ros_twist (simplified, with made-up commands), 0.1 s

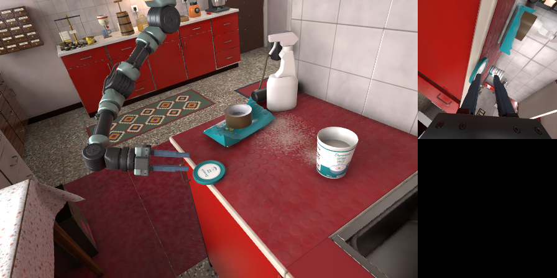R 491 174 44, -34 90 -28, -45 11 89, 28. Camera 978 443 492, -77 -29 -57, -26 96 -14

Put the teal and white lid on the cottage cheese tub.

twist: {linear: {x: 0.007, y: -0.033, z: -0.039}, angular: {x: 0.15, y: 0.53, z: -0.39}}
gripper: {position: 0.028}
